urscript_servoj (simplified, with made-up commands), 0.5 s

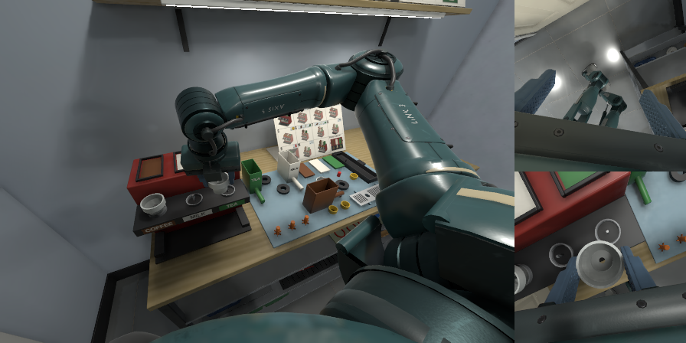R joints 113 39 -102 121 -94 89 105, 432 -154 241, 34 -16 -93, -42 -91 0, 52. L joints 148 78 -117 109 -69 114 -108, 339 400 350, 0 -1 -100, 64 -76 1, 110. Torso joints 389. Base. Head -34 38. Camera 101 -48 529, 65 -44 -62, -56 -83 0
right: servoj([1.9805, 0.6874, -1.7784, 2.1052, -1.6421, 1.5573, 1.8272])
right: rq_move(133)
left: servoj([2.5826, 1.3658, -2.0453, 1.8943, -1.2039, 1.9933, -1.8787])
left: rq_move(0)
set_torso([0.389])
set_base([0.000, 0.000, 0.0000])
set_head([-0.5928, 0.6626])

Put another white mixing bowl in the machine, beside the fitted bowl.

right: servoj([1.8971, 0.5108, -1.7657, 1.8943, -1.6946, 1.4459, 1.5879])
right: rq_move(156)
left: servoj([2.5826, 1.3673, -2.0452, 1.8956, -1.2037, 1.9933, -1.8782])
set_base([0.000, 0.000, -0.0001])
set_head([-0.5908, 0.6622])
